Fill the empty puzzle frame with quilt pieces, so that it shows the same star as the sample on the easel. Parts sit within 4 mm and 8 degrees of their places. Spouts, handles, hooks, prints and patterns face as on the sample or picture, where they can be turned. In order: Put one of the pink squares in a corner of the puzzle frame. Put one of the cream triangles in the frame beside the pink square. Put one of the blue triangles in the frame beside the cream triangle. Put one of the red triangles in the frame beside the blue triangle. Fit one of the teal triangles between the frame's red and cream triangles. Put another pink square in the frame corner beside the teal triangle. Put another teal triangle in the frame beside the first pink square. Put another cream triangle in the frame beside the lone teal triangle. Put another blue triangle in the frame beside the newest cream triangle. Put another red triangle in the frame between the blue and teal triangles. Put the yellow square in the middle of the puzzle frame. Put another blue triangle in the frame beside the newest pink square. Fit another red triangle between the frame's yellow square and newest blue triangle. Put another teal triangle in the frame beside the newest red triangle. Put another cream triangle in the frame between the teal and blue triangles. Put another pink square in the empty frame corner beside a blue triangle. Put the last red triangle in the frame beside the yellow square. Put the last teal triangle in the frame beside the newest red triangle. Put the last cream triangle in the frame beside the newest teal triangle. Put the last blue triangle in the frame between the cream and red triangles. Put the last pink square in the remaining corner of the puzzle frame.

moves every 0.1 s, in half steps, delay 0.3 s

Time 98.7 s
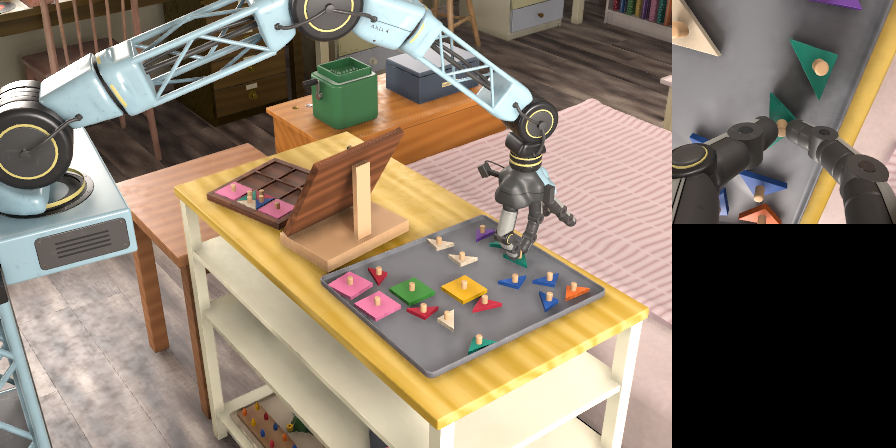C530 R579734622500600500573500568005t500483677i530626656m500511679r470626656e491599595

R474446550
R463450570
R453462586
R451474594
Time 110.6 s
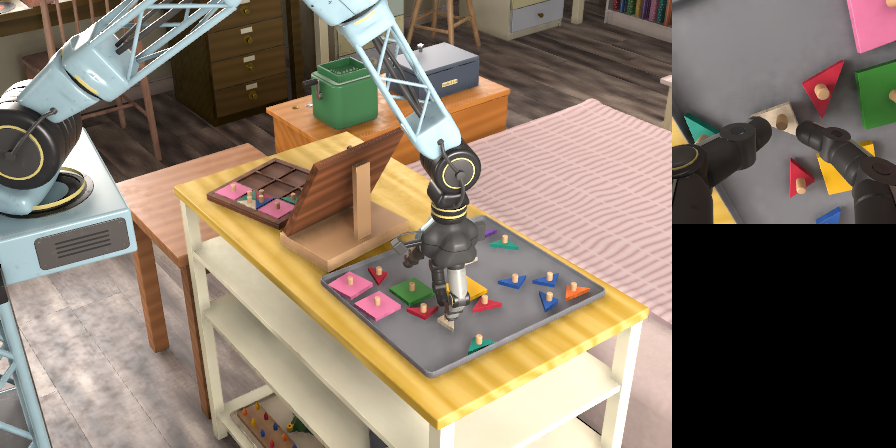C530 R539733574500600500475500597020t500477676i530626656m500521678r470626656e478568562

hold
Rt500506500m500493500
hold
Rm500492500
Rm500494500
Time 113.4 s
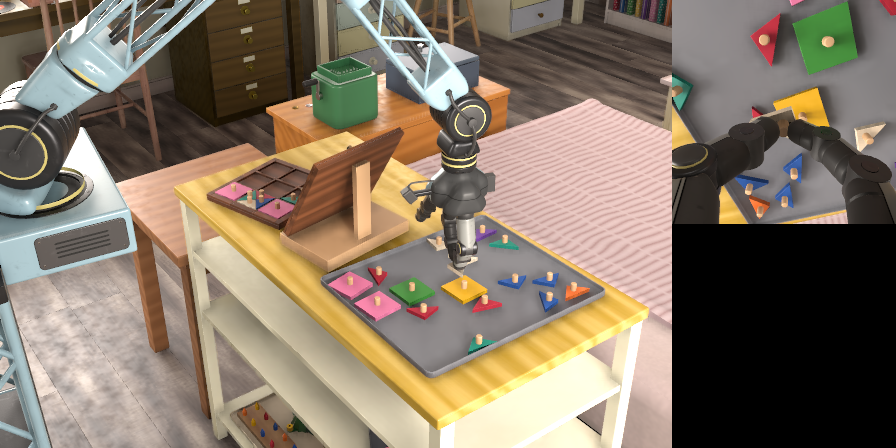C530 R545716592500600500481500598006t500484676i530626656m500513679r470626656e473561571

R540510611500524500500
R536512613501524499500
R530512613501522499500
R525514613501522499500
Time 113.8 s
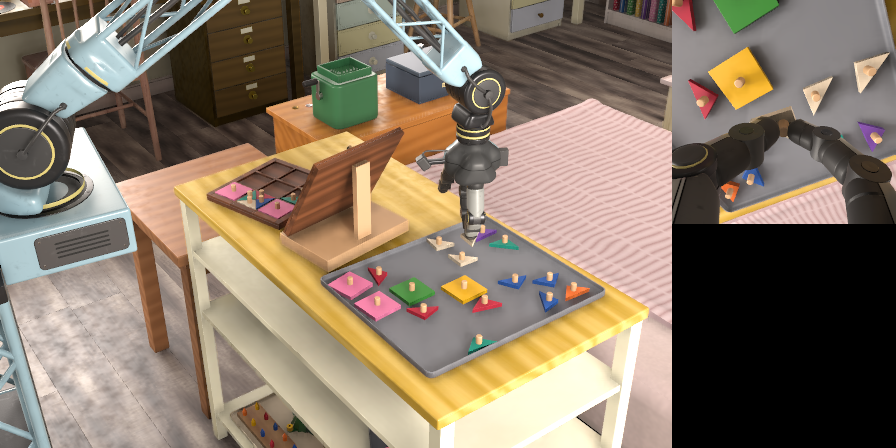C530 R554715615500600500497500600006t500484676i530626656m500513679r470626656e476567585

R518512614500522500500e491526575
R505510616500522500500
R494506616501520499500
R478504612501516499500
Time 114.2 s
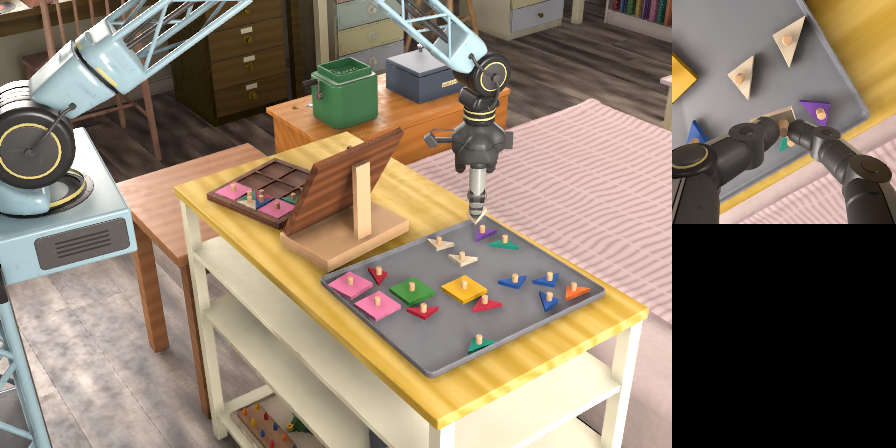C530 R559717638500600500514500599006t500484676i530626656m500513679r470626656e478576600

R465500608501512499500
R449500604500508500500
R439500597500504500500
R429498590
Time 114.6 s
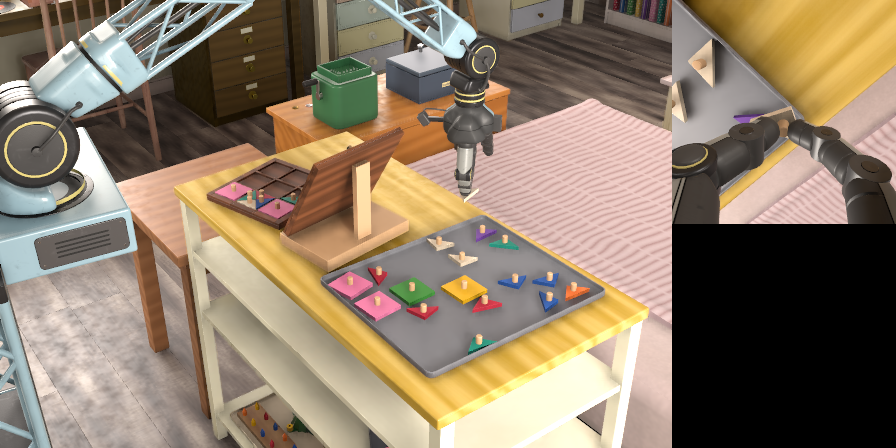C530 R556717662500600500527500596006t500484676i530626656m500513679r470626656e476583615

R422498583
R415498576
R408502567
R401504554
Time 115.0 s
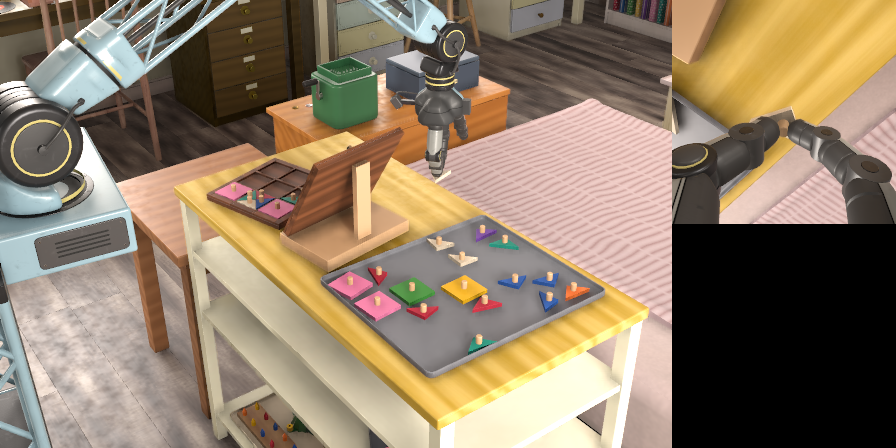C530 R542716681500600500530500595006t500484676i530626656m500513679r470626656e469581627

R395506543
R392510526
R390512513
R390516496
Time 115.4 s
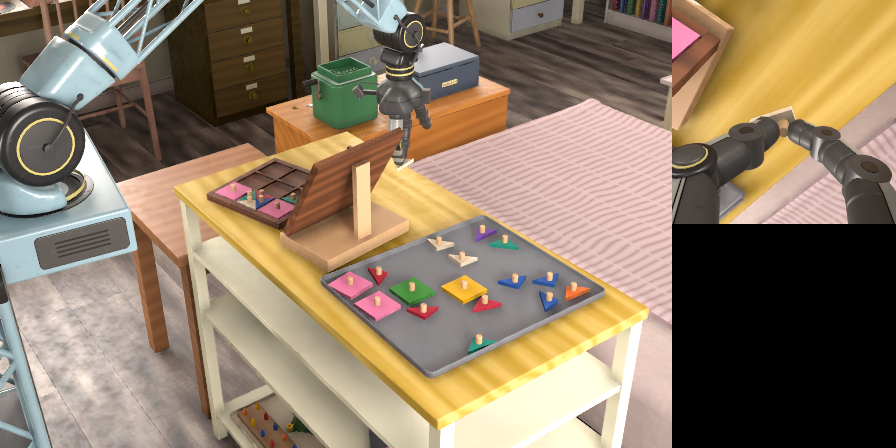C530 R522716694500600500530500596006t500484676i530626656m500513679r470626656e459575635

R389520485
R392524476e442452502
R399524472e445456502
R410526469e455464501
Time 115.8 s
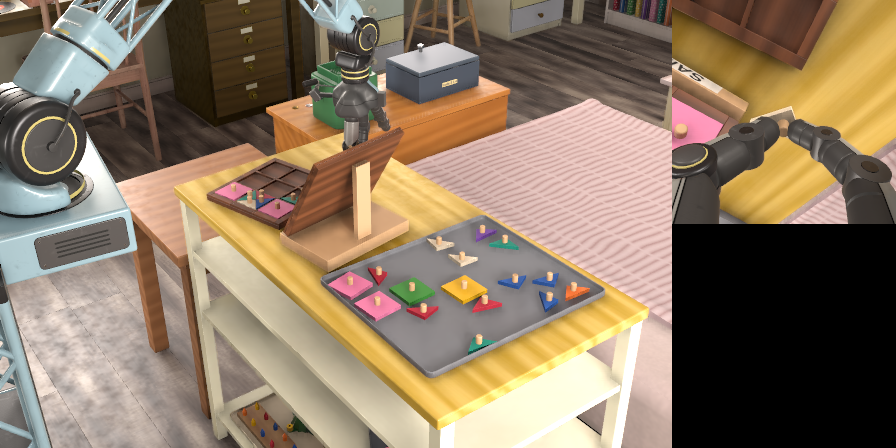C530 R499718695501600500530500596006t500484676i530626656m500513679r470626656e448567638

R426524470e463470501
R446526475
R462522485
R480518492
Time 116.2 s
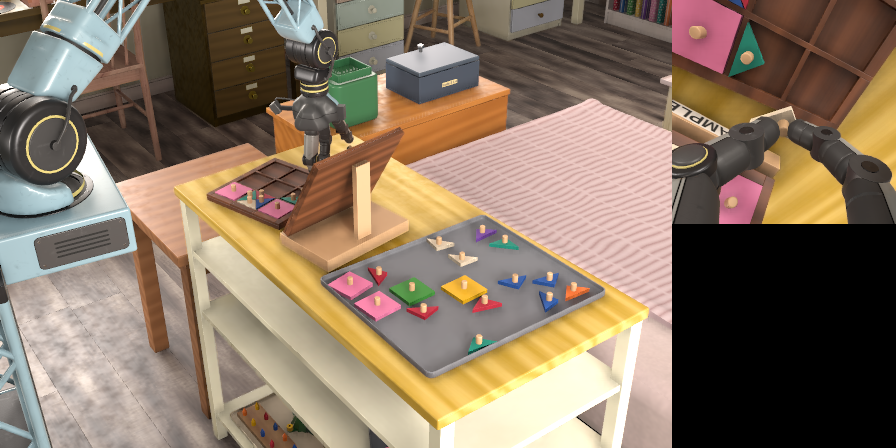C530 R478723689501600500530500596006t500484676i530626656m500513679r470626656e438560639

R493510496
R501506499
hold
hold
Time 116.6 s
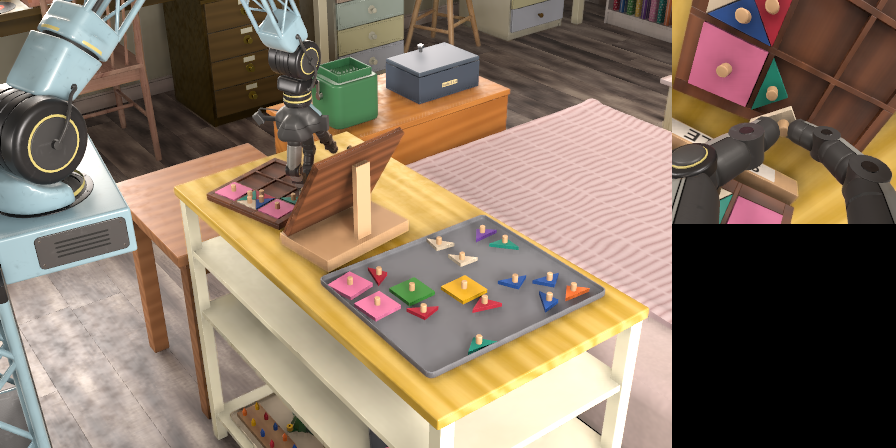C530 R471726686500600500530500596006t500484676i530626656m500513679r470626656e436559641

hold
R503512503
R504520501
R503524500499500499500
R501522501
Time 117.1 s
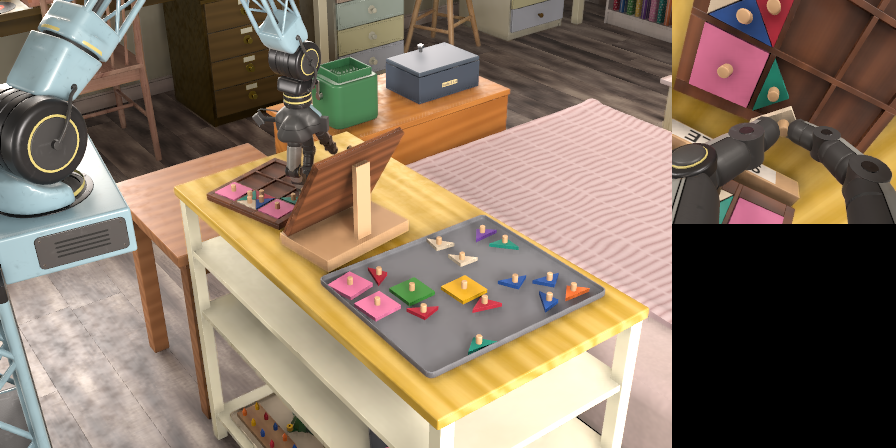C530 R471727686500600500529500596006t500484676i530626656m500513679r470626656e436559641

R500520503
R501518501
R503514500
R503512500
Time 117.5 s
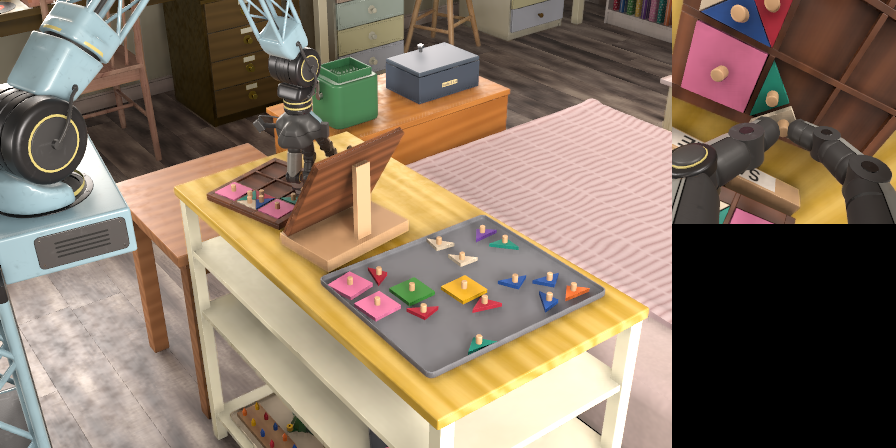C530 R471731686501600499530501596006t500484676i530626656m500513679r470626656e436561643

R503508500501500501500
R503506497
R503504497
hold
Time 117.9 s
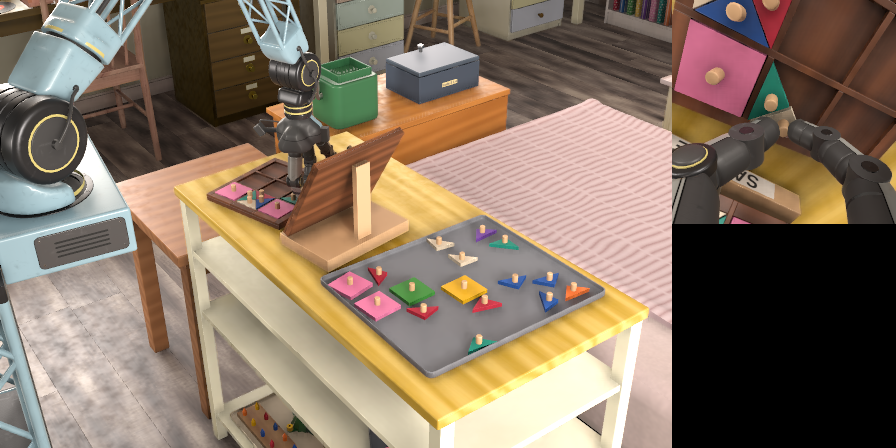C530 R471733686501600499530501596006t500484676i530626656m500513679r470626656e437563644

hold
hold
Rt500492500m500507500
Rt500487499m500507499
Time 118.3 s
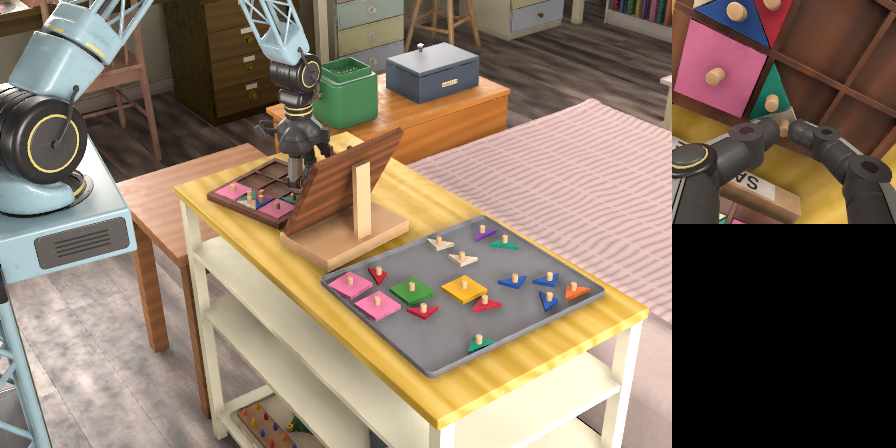C530 R471733685500600500529500596006t500484676i530626656m500513679r470626656e438563643

Rt500487499m500507499
Rt500493500m500506500
Rt500501500m500502500
Rt500504501
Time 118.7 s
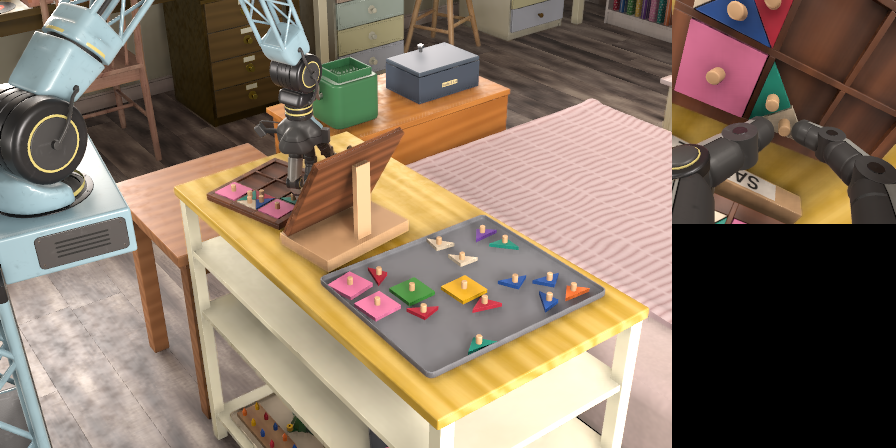C530 R471733685500600500530500596018t500477675i530626656m500518678r470626656e438563643

Rt500504501
hold
Rt500502500
hold
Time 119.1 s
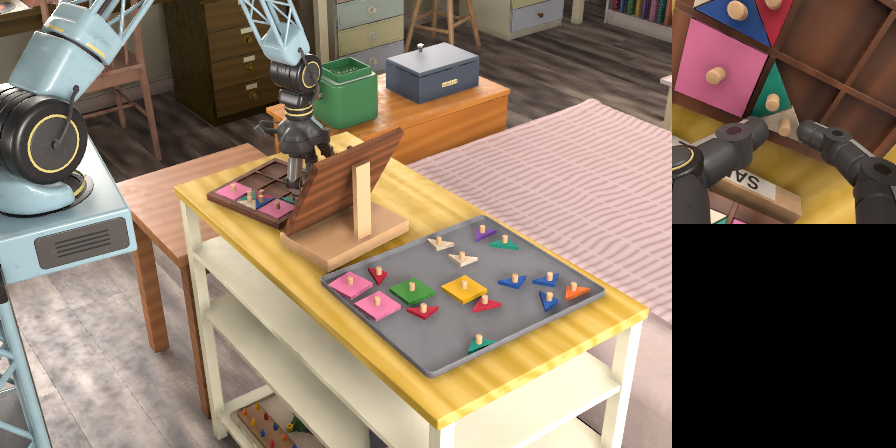C530 R471733685500600500530500596023t500475675i530626656m500521678r470626656e438563643

hold
R501500501
R501494501
R500482500
R503472500
R511466503
R523468508
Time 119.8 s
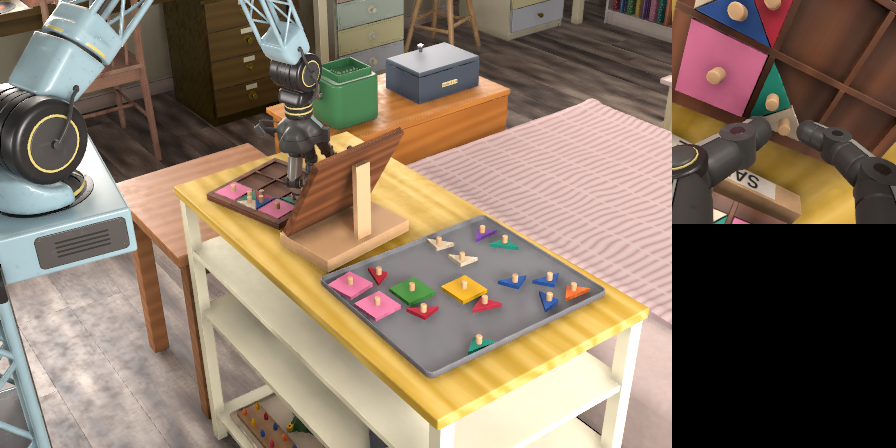C530 R471732685500600500530500596021t500477676i530626656m500521678r470626656e438563643

R546468516
R567464523
R587464525
R599466527
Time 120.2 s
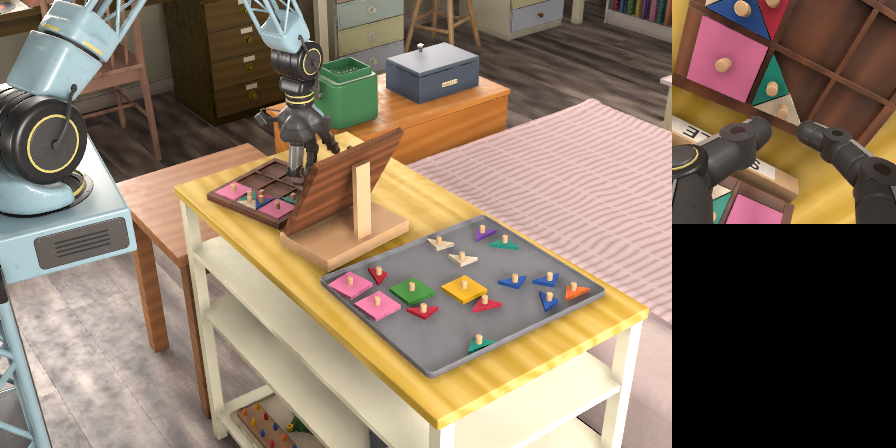C530 R473726686500600500530500596021t500477676i530626656m500521678r470626656e437559640

R607470525
R609474522
R611478515
R612482505
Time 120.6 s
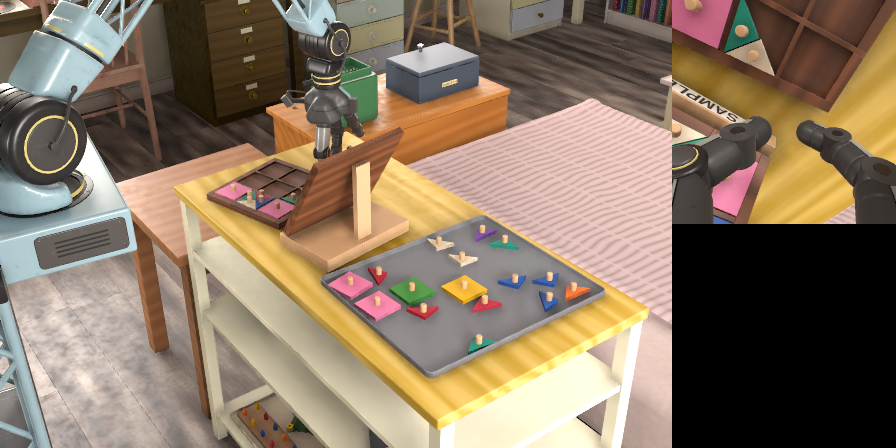C530 R489717691500600500530500596021t500477676i530626656m500521678r470626656e442560637

R612490491
R611496477
R607504461
R599510446
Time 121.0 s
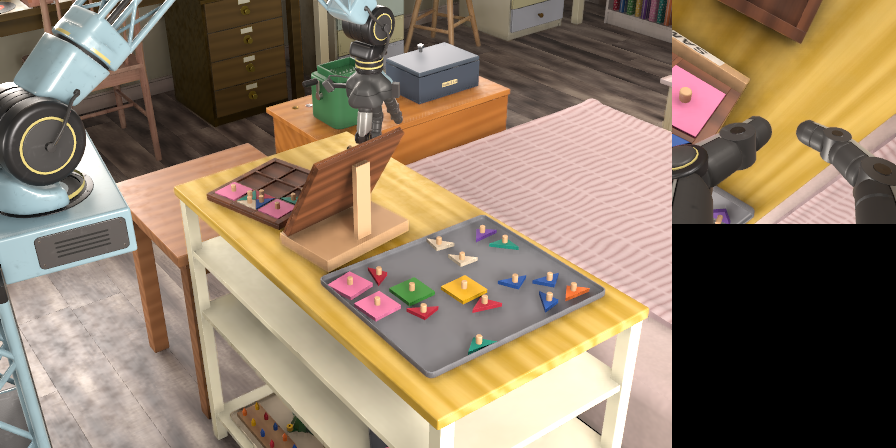C530 R512712694500600499530501596021t500477676i530626656m500521678r470626656e451567635

R592516433e535512464
R586516425e530506460
R576516418
R569514411
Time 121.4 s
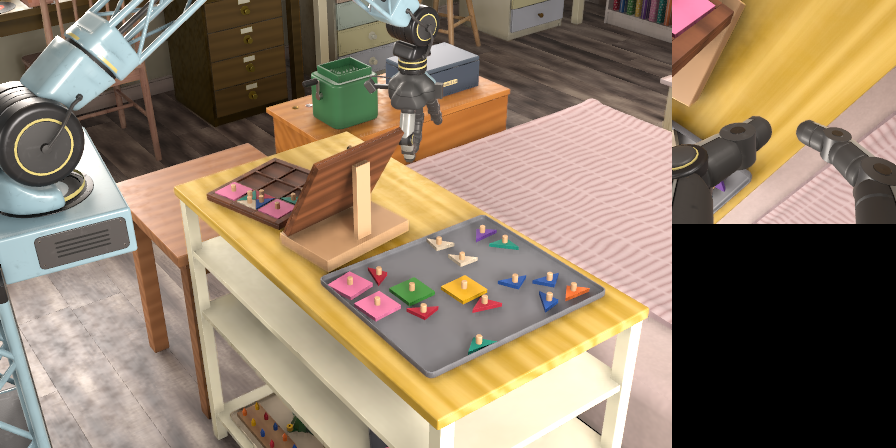C530 R533712687499600500529501596021t500477676i530626656m500521678r470626656e462575630

R563514406
R559516404
R553518401
R548520399
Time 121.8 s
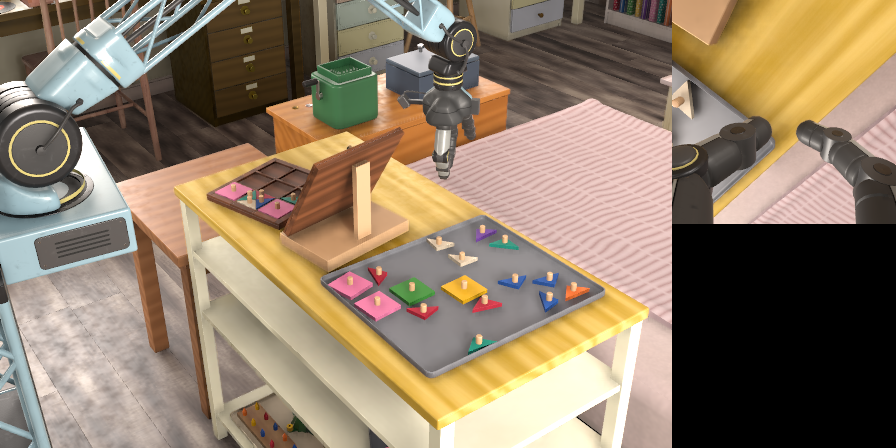C530 R550714670500600500530500596021t500477676i530626656m500521678r470626656e471580621

R541520395
R538520395
R534522393
R532524392
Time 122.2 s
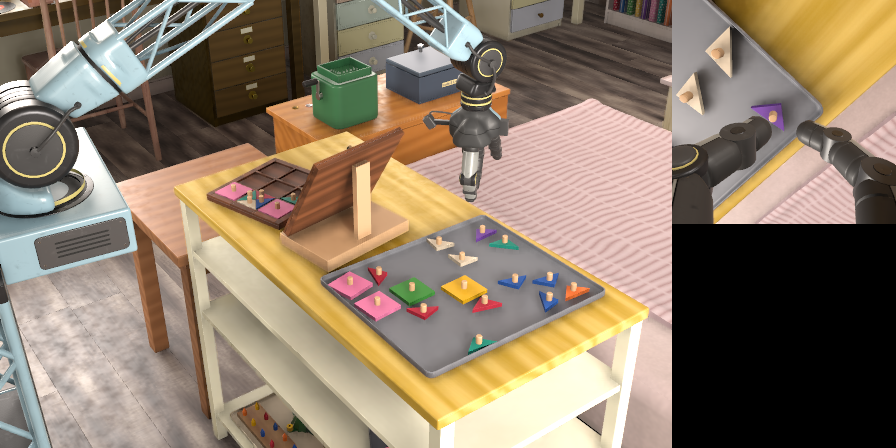C530 R561717649500600500529500596021t500477676i530626656m500521678r470626656e478581610

R531526393
R529526398
R525526410
R520526425
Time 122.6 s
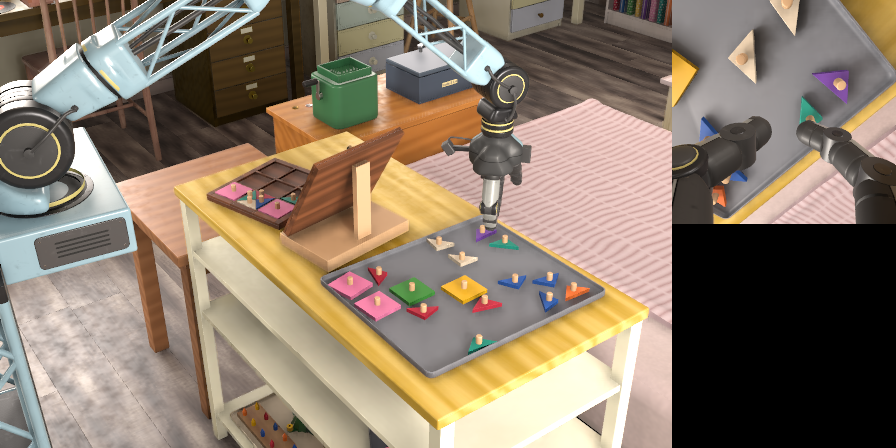C530 R567721627500600500529500596021t500477676i530626656m500521678r470626656e483582598

R515524445
R511522460
R508516480
R506512491
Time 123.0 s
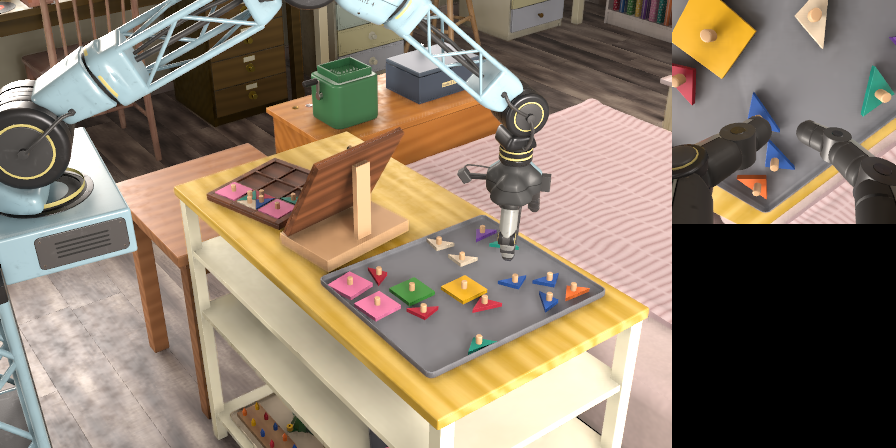C530 R572725608500600501530500596021t500477676i530626656m500521678r470626656e487585587

hold
hold
hold
R501512501
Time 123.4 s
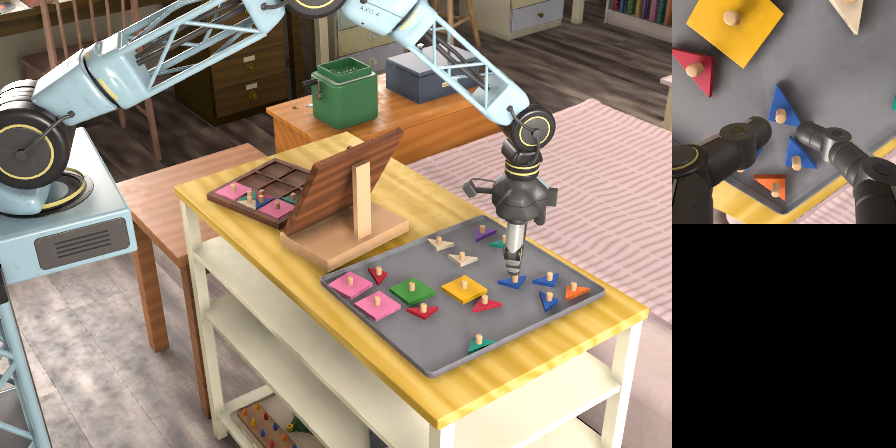C530 R574728602500600500530500596021t500477676i530626656m500521678r470626656e488587584

R503520500
R503530500
R503530500
R501526501
R501518501
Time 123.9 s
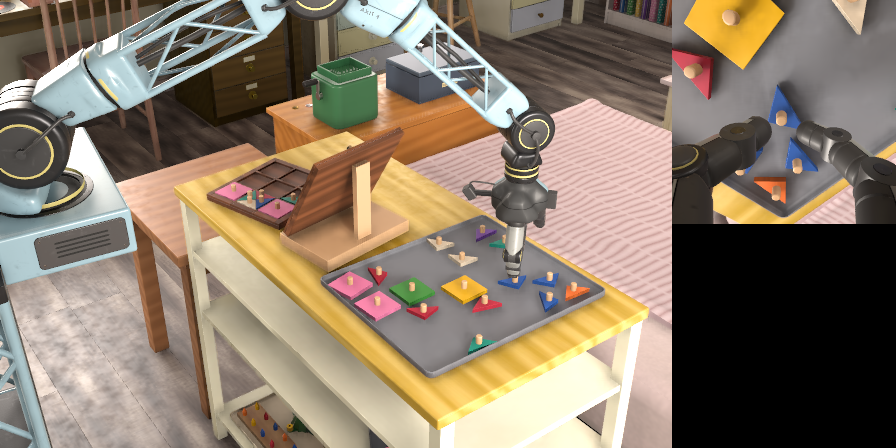C530 R574730602500600500530500596021t500477676i530626656m500521678r470626656e489588584

hold
hold
R503504500
hold
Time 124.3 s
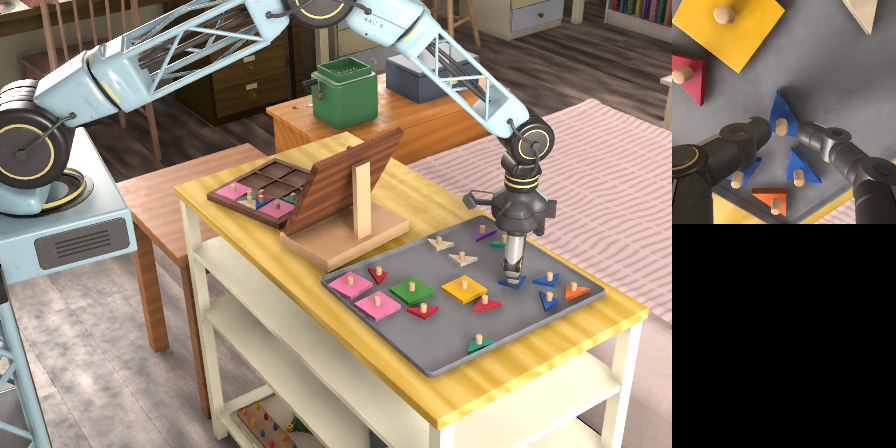C530 R574735602500600500530500596021t500477676i530626656m500521678r470626656e490591584

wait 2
Rt500506500m500493501
hold
Rm500492500
Rm500494499
hold
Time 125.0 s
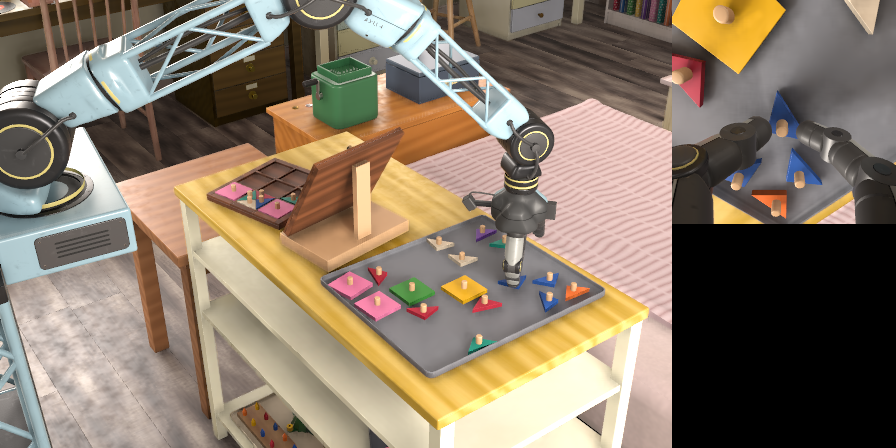C530 R574735602500600500530500596019t500478676i530626656m500520678r470626656e490591584

Rt500502500m500494499
Rt500503500m500492499
Rt500505499m500491498
Rt500506499m500490497
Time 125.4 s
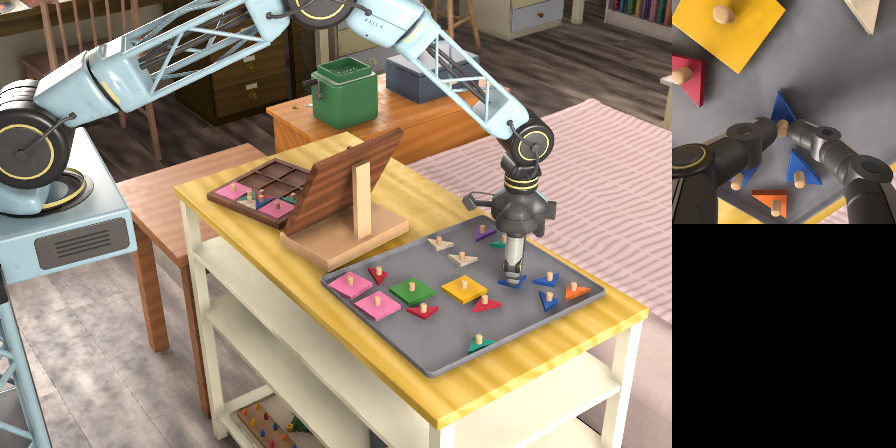C530 R574735602500600500530500596008t500482676i530626656m500513678r470626656e490591584

Rt500507498m500489496
Rt500508497m500489495
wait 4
R503506503
hold
hold
hold
R503502500
R503496500
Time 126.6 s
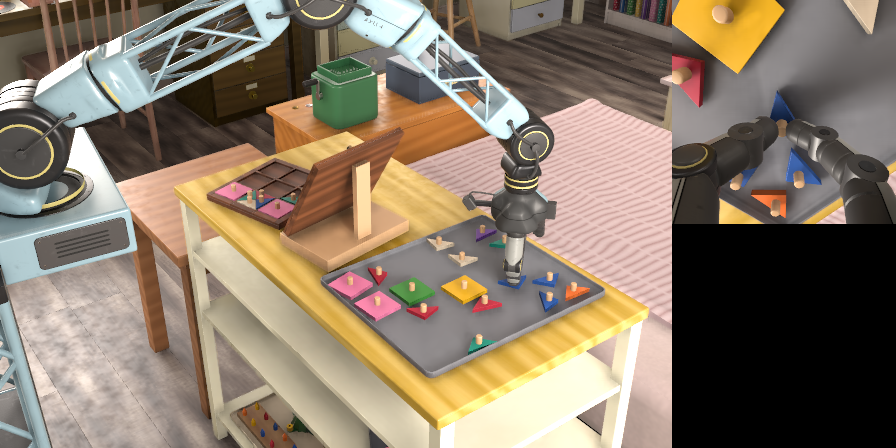C530 R574735602500600500530500596005t500483676i530626656m500511679r470626656e490591584

R501480501
R500464503e480458503
R497452514
R492446531
R483446558499506501500
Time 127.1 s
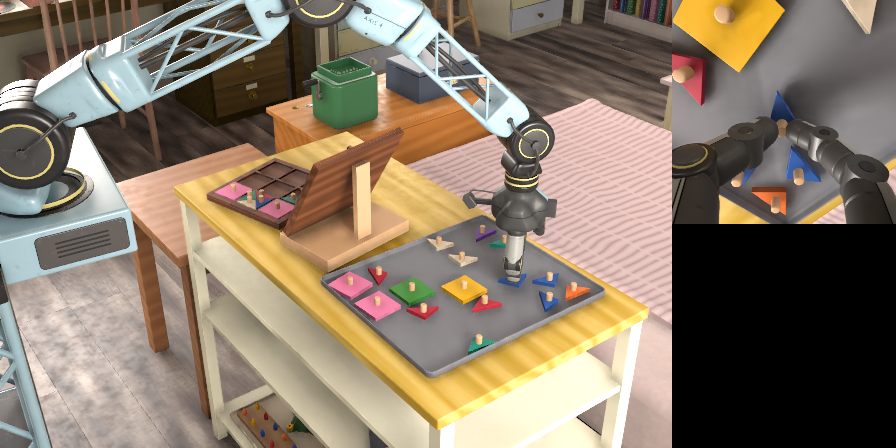C530 R574733602500600500530500596005t500483676i530626656m500511679r470626656e489590584

R475450581500514500500
R468462600500524500500
R465474605499532501500
R464488610500536503500
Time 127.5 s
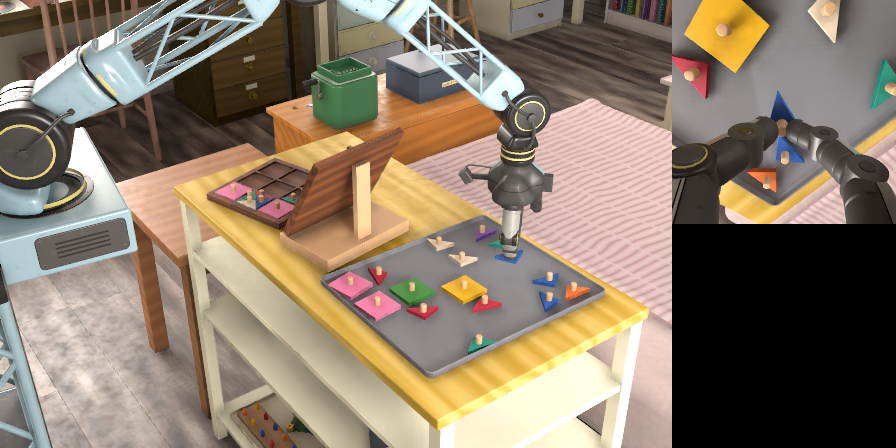C530 R572722608500600500531500595005t500483676i530626656m500511679r470626656e485582588

R464498612501540501500
R464504610500542500500
R461508610500544500500
R459512611500544500500
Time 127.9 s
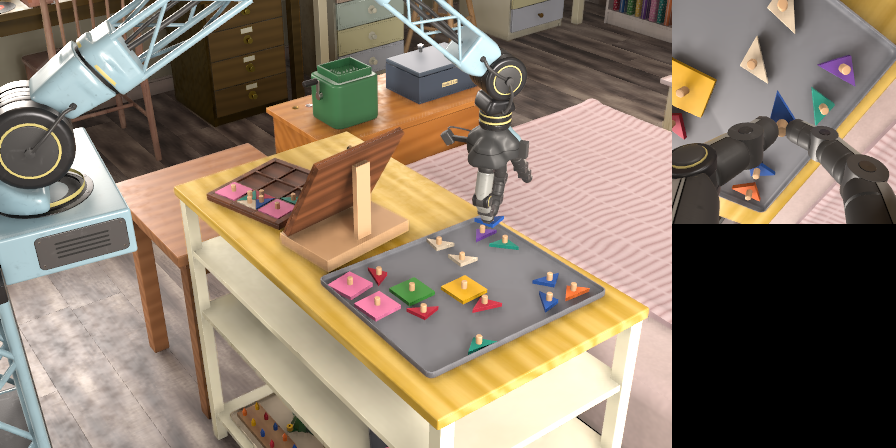C530 R564715629500600500550500586005t500483676i530626656m500511679r470626656e478577602

R458514610500544500500
R455514607500542500500
R449512604503542500500
R444510599503538500500
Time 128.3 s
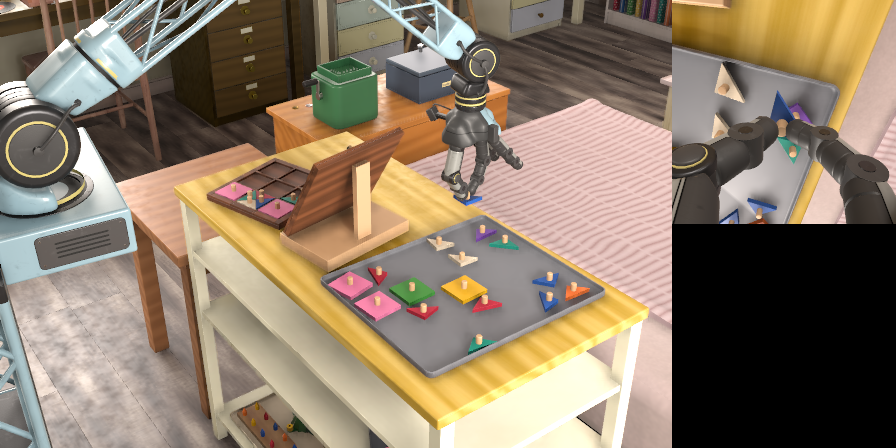C530 R555716652500600500575500566005t500483676i530626656m500511679r470626656e472578618

R434508595500532500500
R422506586500524500500e435476559
R412504576500516500500
R405502561
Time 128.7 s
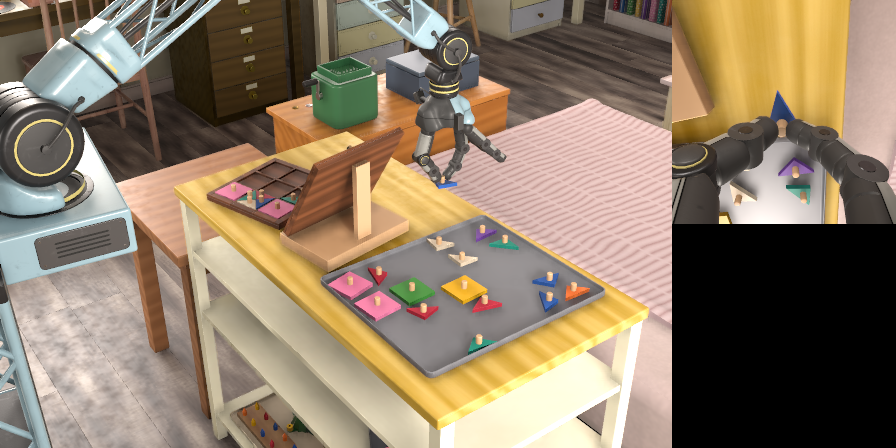C530 R544717673500600500591500541005t500483676i530626656m500511679r470626656e464580632

R399502550
R393506539
R390510530
R389514517
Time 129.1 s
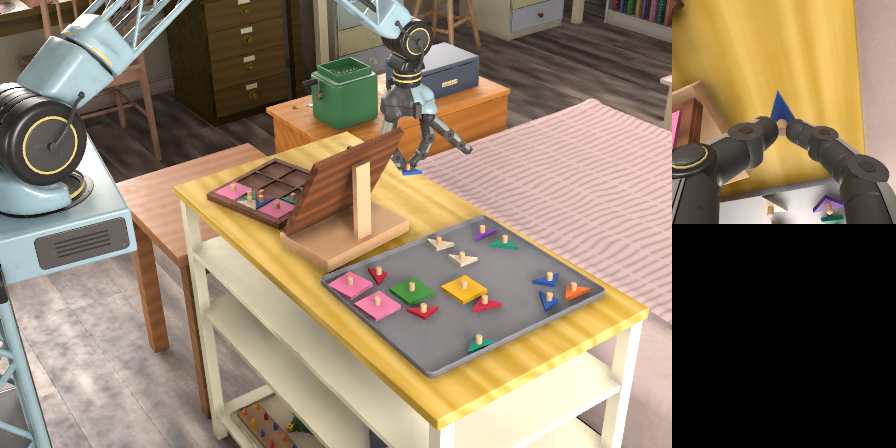C530 R526718689500600500596500529005t500483676i530626656m500511679r470626656e451576643

R388516506
R388518498
R391522495
R404524493500502503500
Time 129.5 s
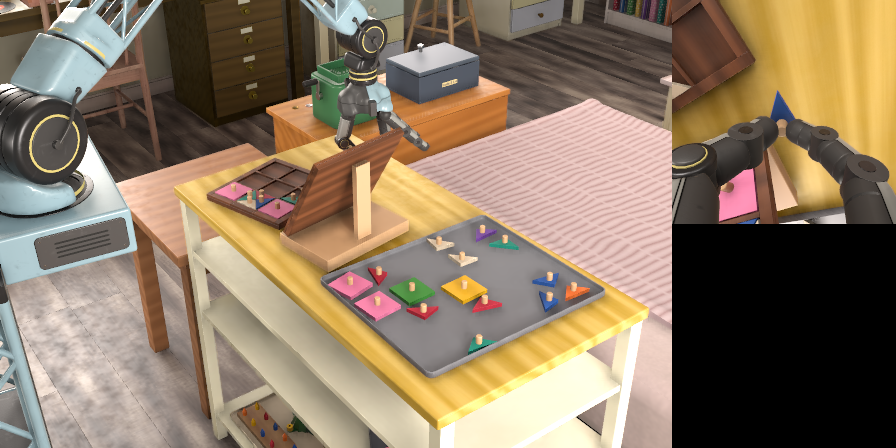C530 R503719695501600500596499529005t500483676i530626656m500511679r470626656e439569647

R418524490
R440522490
R459522494
R480518498
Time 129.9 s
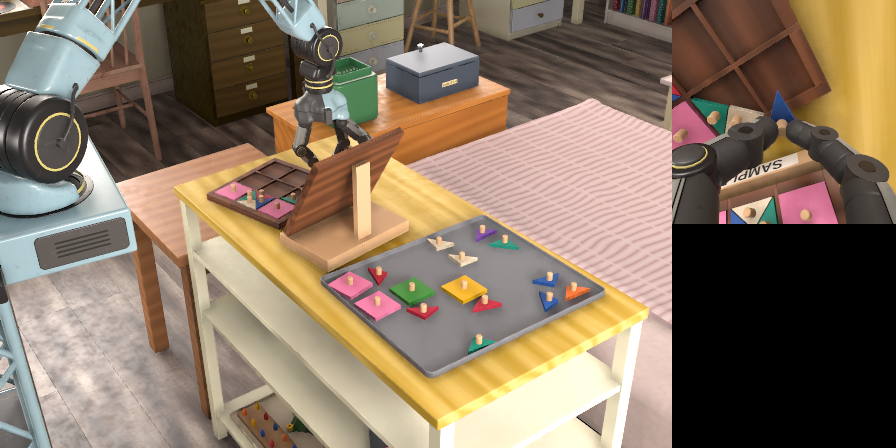C530 R480723694501600500596499529005t500483676i530626656m500511679r470626656e429562649

R493514499
hold
hold
hold
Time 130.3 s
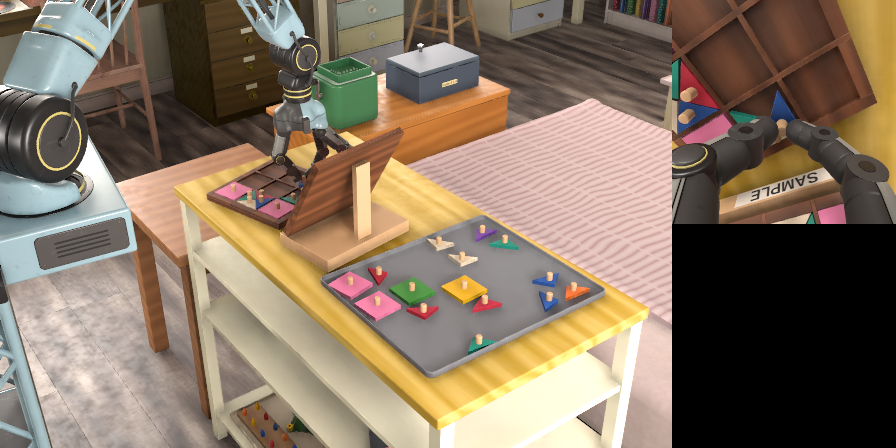C530 R471726692500600500596500528005t500483676i530626656m500511679r470626656e425561650

hold
hold
R501502501
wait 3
R504510501
R506518500
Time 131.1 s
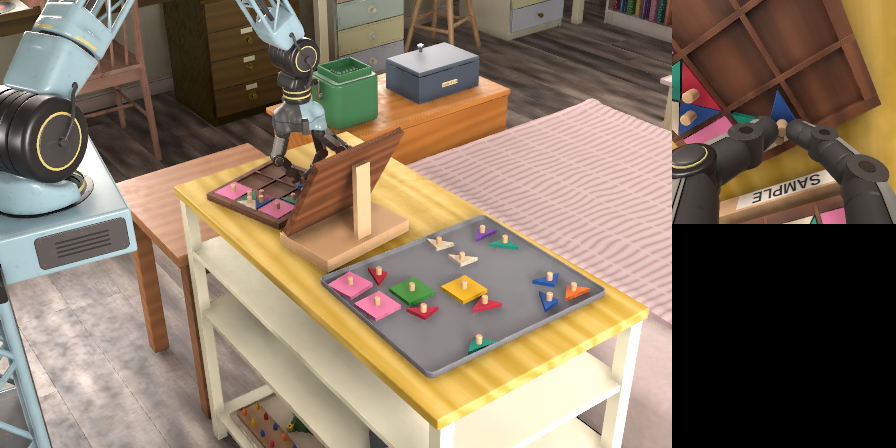C530 R470727692500600500596500528005t500483676i530626656m500511679r470626656e426561650

R504524499
R503522500
R501518501
R501516501
R503514500
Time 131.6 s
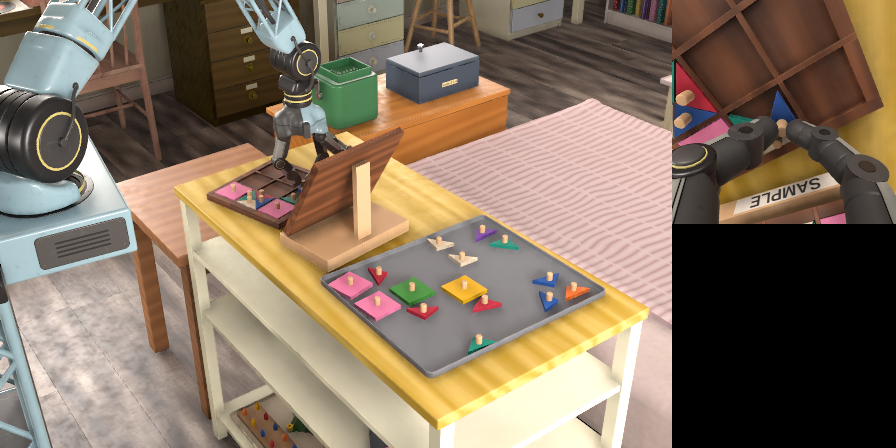C530 R471729692500600500596500528005t500483676i530626656m500511679r470626656e427563651

R504512501
R507510501
hold
hold
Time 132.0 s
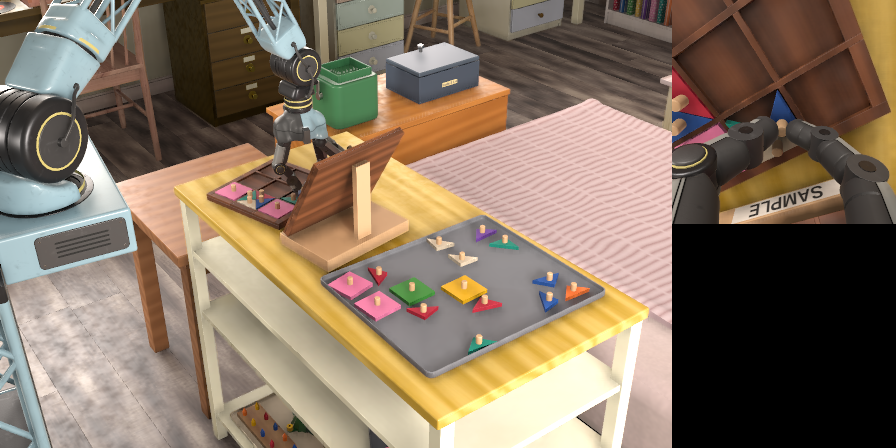C530 R471732692500600500596500528005t500483676i530626656m500511679r470626656e428565652

Rt500501499m500499499
Rm500498498
Rt500502498m500497497
Rt500494499m500505499
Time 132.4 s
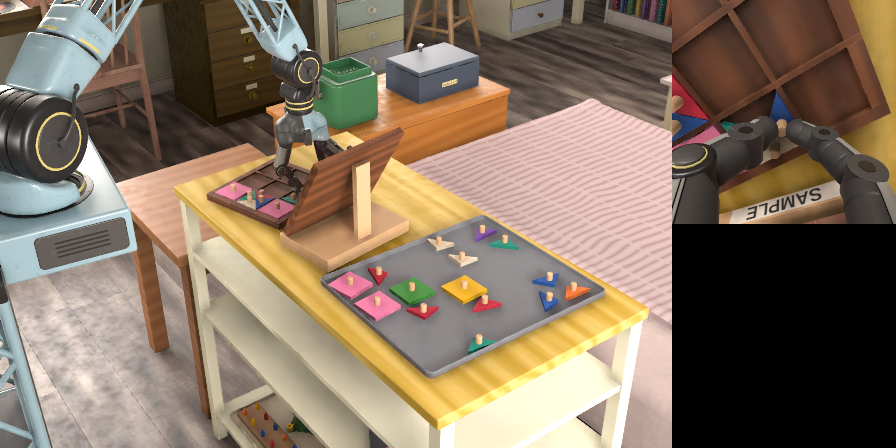C530 R471733692500600500596500528006t500483676i530626656m500512679r470626656e428566652

Rt500488499m500507499
Rt500486499m500508500
Rt500494500m500506501
Rt500502501m500502501
Rt500506501
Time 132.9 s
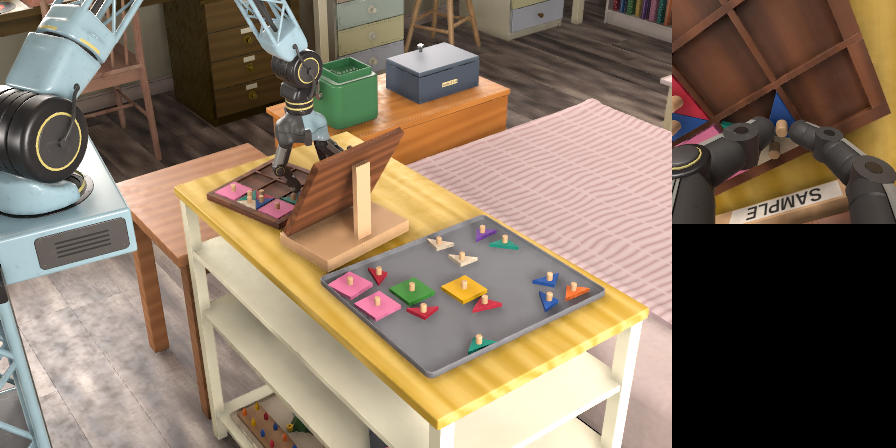C530 R471733692500600500596500528014t500478675i530626656m500516677r470626656e429566652

hold
hold
Rt500502500
hold
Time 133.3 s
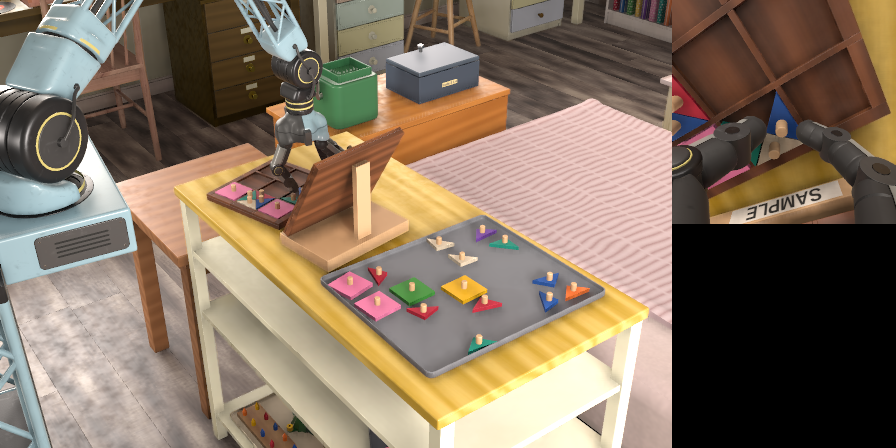C530 R471733692500600500596500528024t500474676i530626656m500521678r470626656e428566652

hold
R503500500
R503494500
R503482500
R504472501
R511466503
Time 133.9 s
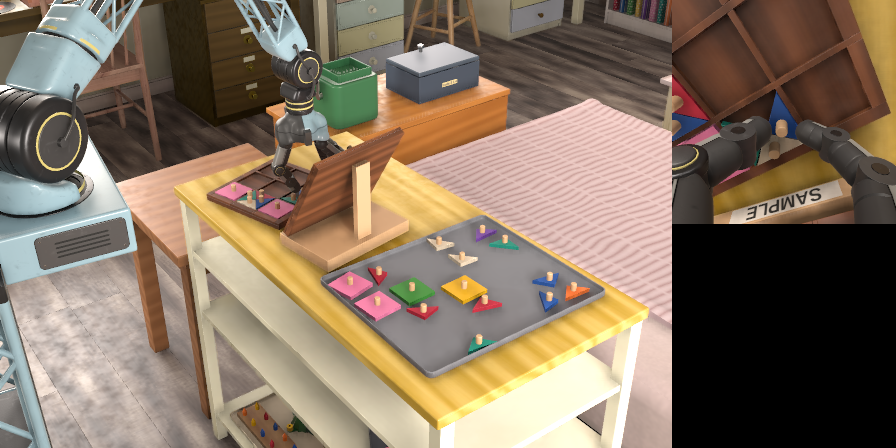C530 R471733692500600500596500528020t500477676i530626656m500520678r470626656e428566652

R524468501
R550470501
R574470499
R593474498
